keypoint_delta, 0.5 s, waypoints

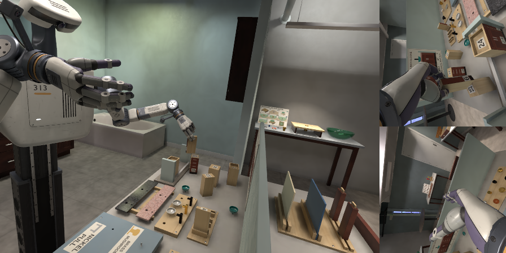R -147 14 440, 88 -12 46, 46 43 -78, 96, tips 15 -12 123, 21 106 124, 4 106 125, -13 107 122, -28 104 102. L 50 349 1144, 62 77 14, -21 -2 98, 14, tips 14 -32 124, 23 -61 125, 6 -61 126, -10 -43 56, -22 -42 51. Base. Camera 579, 3 24 97, 99 -11 0

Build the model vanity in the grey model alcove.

R500500500 L457535591512502431491501457t501481493i499509497m499510495r500500500l500500500 B500500500
